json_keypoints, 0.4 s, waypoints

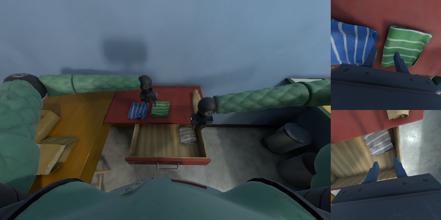R 467 -197 831, 1 0 -100, -1 -100 0, 41. L 668 102 810, 0 -9 -100, -2 -100 9, 47. Base. Head 0 52. Camera 138 -1 1434, 61 0 -79, 0 -100 0
{"right": {"points": [466.6, -196.5, 951.0, 467.5, -166.1, 831.0, 467.0, -227.3, 831.1]}, "left": {"points": [668.0, 112.2, 929.9, 667.7, 68.6, 813.2, 668.9, 135.1, 807.5]}, "base": [0.0, 0.0, 0.000], "head": [-0.001, 0.900]}

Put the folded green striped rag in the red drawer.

{"right": {"points": [466.6, -196.5, 951.1, 467.6, -166.1, 831.1, 467.0, -227.3, 831.2]}, "left": {"points": [667.0, 111.3, 894.9, 667.0, 67.8, 778.2, 668.2, 134.3, 772.5]}, "head": [0.001, 0.899]}
